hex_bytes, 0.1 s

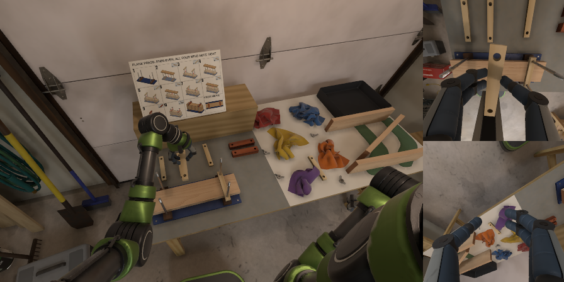R 500 685 245, -4 98 20, -97 -9 24, 40, tips 0 -29 146, 12 28 146, -12 28 147. L -118 725 462, 0 100 0, 98 0 18, 19, tips 0 19 145, 12 -17 146, -12 -17 146. Base. Camera 977, 0 79 61, 100 0 0

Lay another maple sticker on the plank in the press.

8048067FC800800800AF78008008008008008008008008007FE7F97FF800800800F7F800800800800800800800800800787916839
